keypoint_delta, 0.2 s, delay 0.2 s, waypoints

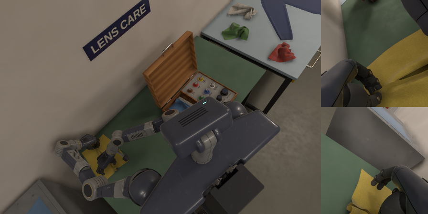R -433 1198 268, -13 99 -11, -73 -17 -66, 64, tips 15 7 124, 24 86 126, 6 87 126, -10 40 66, -22 40 59. L -534 1209 403, 0 100 0, -68 0 -74, 0, tips 16 -41 123, 23 -55 125, 6 -55 124, -10 -43 56, -22 -42 51. Base. Camera 1224, -9 87 48, 99 11 0

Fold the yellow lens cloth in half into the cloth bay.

R499502500501500501501500501t500500500i500500500m500500501l500500500 L500500499497500498503500505t500498499i500501499m500501500r500500499l501501501 B500500500
